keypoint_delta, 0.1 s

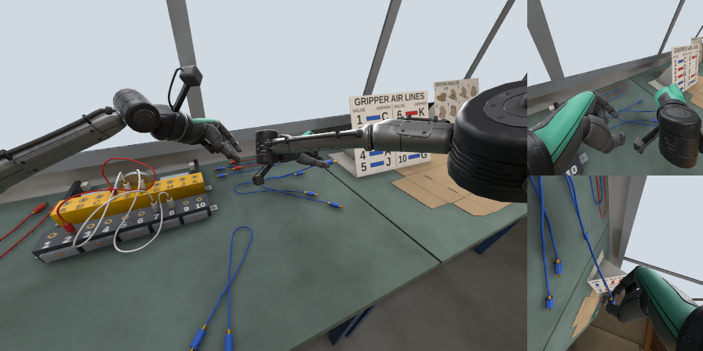R 178 284 470, 90 44 0, 1 -1 100, 3, tips 15 33 125, 16 58 126, 7 45 63, -10 43 56, -22 41 51. L -66 228 419, 67 74 2, 4 0 -100, 17, tips 15 -24 124, 16 -70 125, 6 -43 74, -10 -40 66, -21 -39 60. Base. Camera 429, 1 58 82, 100 -1 0

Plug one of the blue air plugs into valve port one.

R472469479512475535506475526t501509497i502491498m500500499r500500499l500500500 L500500500500500504500500495t500500500i500500500m500500500r500500500l500500500
